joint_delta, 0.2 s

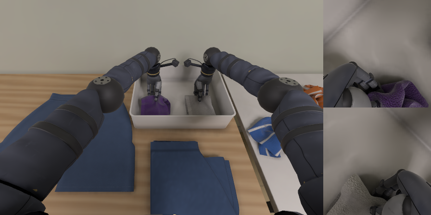R joints 77 18 -89 40 88 -82 19, 620 -193 837, -66 0 -75, 75 6 -66, 4, tips 13 40 123, 23 57 125, 4 61 125, -12 53 121, -28 54 109. L joints 78 -10 -93 13 91 -81 21, 620 20 839, -65 0 -76, -76 6 65, 4, tips 7 -38 123, 21 -55 124, 3 -59 125, -13 -53 122, -28 -54 109. Torso joints 686. Base. Head 0 52. Camera 126 0 1391, 62 0 -78, 0 -100 0

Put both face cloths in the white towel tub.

R500505500510497504506496t505527487i497484494m500491496r500499500l500500500 L502521498545497505524496t511470486i500513494m501509496r500500500l500500500 B500500500 E500500
